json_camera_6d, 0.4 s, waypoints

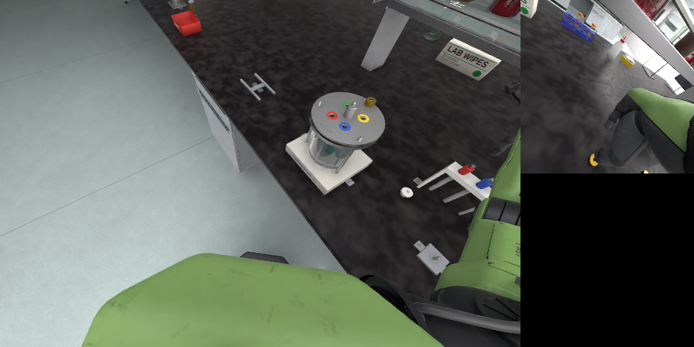R 689 -61 541, 3 55 83, 100 -5 0, 21, tips 15 21 124, 15 71 125, 6 43 73, -10 41 66. Base. Camera 1407, 0 -49 -87
{"arm": {"position": [0.689, -0.061, 0.541], "rotation": [-0.045, -0.831, 0.554, 0.999, -0.054, 0.000], "gripper": 0.021, "thumb": [0.015, 0.021, 0.124], "index": [0.015, 0.071, 0.125], "middle": [0.006, 0.043, 0.073], "ring": [-0.010, 0.041, 0.066]}, "base": [0.000, 0.000, 0.000]}

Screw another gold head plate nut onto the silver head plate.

{"arm": {"position": [0.711, 0.021, 0.574], "rotation": [0.148, -0.787, 0.599, 0.989, 0.130, -0.072], "gripper": 0.023, "thumb": [0.015, 0.021, 0.124], "index": [0.015, 0.073, 0.125], "middle": [0.006, 0.043, 0.075], "ring": [-0.010, 0.040, 0.066]}, "base": [0.000, 0.000, 0.000]}
